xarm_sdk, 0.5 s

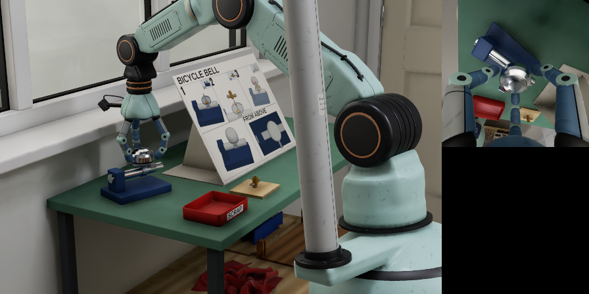R 600 100 102, 0 0 -100, 20 -98 0, 63, tips 0 -40 146, 34 20 147, -34 20 146. Camera -856 997 612, 76 -59 -28, -62 -79 -1
arm.set_servo_cartesian([599.6, 99.9, 102.0, 179.8, -0.2, 11.6])
arm.set_gripper_position(376)
arm.move_thumb(0.0, -39.6, 146.2)
arm.move_index(34.1, 19.8, 146.7)
arm.move_middle(-34.0, 19.5, 146.5)

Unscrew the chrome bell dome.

arm.set_servo_cartesian([599.7, 99.9, 100.3, 179.8, -0.2, -6.1])
arm.set_gripper_position(375)
arm.move_thumb(0.0, -38.9, 146.2)
arm.move_index(34.3, 19.9, 146.7)
arm.move_middle(-34.2, 19.6, 146.5)
